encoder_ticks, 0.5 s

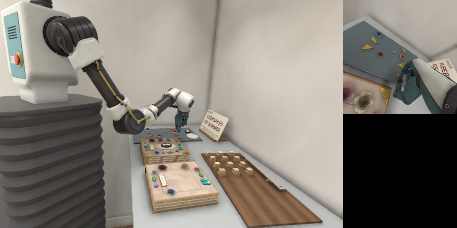R joints 20 15 91 38 -82 -37, 521 -255 70, 0 0 -100, 76 64 0, 9, tips 18 29 107, 18 62 108, 6 45 63, -10 42 56, -22 42 51. Torso joints 462. Base. Camera -303 -778 398, 80 56 -23, 58 -81 5
2277,2221,3087,2481,1116,1626,9,18,29,107,18,62,108,6,45,63,-10,42,56,-22,42,51,462,0,0,2048

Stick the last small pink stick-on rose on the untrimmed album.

2247,2454,3036,2830,1041,1338,0,18,34,105,18,56,105,6,45,63,-11,42,56,-21,41,52,462,0,0,2048
